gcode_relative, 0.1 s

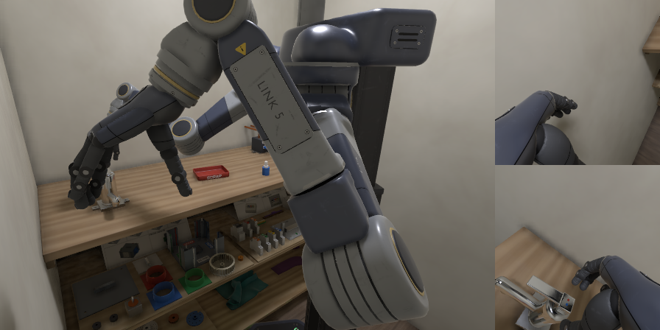R 636 -278 179, 0 0 -100, 87 49 0, 52, tips 15 13 125, 24 80 126, 6 80 125, -10 40 66, -21 39 59. L 361 337 326, 0 0 -100, -100 0 0, 96, tips 15 12 123, 21 -106 124, 4 -106 125, -13 -107 122, -28 -104 102. Base. Camera 263 684 480, -12 -94 -33, -99 12 1

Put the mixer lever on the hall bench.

T1 G91 G1 X0.4 Y1.0 Z-5.8 A0.0 B0.0 C0.0 S42.0
T1 M100 (thumb) -0.1 3.1 0.0
T1 M100 (index) 0.0 -2.6 0.0
T1 M100 (middle) 0.0 -2.5 0.0
